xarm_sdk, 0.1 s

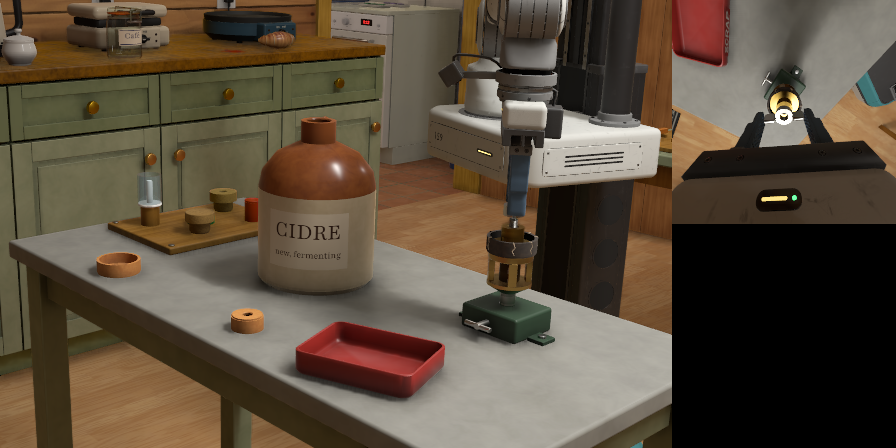R 443 589 166, 1 0 -100, -55 -83 0, 56. Camera 1135 1544 455, -41 -87 -27, -91 42 3
arm.set_servo_cartesian([443.0, 589.3, 166.2, -179.8, -0.4, -33.4])
arm.set_gripper_position(432)

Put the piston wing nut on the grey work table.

arm.set_servo_cartesian([443.1, 589.4, 170.9, -179.8, -0.4, -33.5])
arm.set_gripper_position(384)
